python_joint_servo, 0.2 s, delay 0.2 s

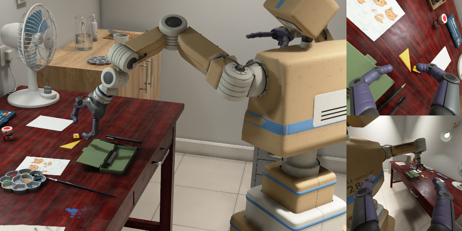R joints 62 33 -15 113 -71 40 161, 317 -73 316, -27 96 -7, 95 28 10, 126, tips 0 -74 146, 0 74 147. L joints 117 5 104 104 56 -14 -9, 402 637 72, 40 38 -83, 88 9 46, 47, tips 0 32 130, 0 -32 131. Torso joints 333. Camera -1170 1267 800, 78 -50 -37, -53 -85 3
right.servo_j([1.087, 0.578, -0.261, 1.975, -1.238, 0.692, 2.807])
right.gripper.move(0.126)
right.move_thumb(0.000, -0.074, 0.146)
right.move_index(0.000, 0.074, 0.147)
left.servo_j([2.035, 0.089, 1.809, 1.813, 0.980, -0.240, -0.156])
left.gripper.move(0.047)
left.move_thumb(0.000, 0.032, 0.130)
left.move_index(0.000, -0.032, 0.131)
torso.move(0.333)

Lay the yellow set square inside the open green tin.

right.servo_j([1.110, 0.582, -0.252, 2.000, -1.226, 0.690, 2.836])
left.servo_j([2.140, 0.072, 1.726, 1.826, 1.044, -0.153, -0.189])
left.move_thumb(0.000, 0.032, 0.131)
torso.move(0.295)
